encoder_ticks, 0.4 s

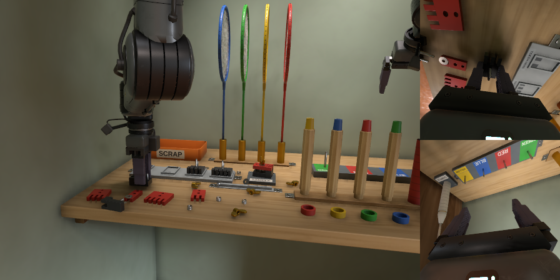R joints -2 19 0 123 -69 -79 88, 460 -256 268, 57 -8 -82, 16 99 2, 94. L joints -9 -3 30 91 -13 -81 -105, 326 408 26, 0 0 -100, 100 3 0, 32. Torso joints 534. Base. Camera -450 80 318, 96 18 -22, 19 -98 1
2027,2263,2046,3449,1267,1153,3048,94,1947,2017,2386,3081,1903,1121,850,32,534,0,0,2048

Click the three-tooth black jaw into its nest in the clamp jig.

2027,2263,2046,3449,1267,1153,3048,94,1972,2017,2348,3101,2007,1078,988,0,534,0,0,2048
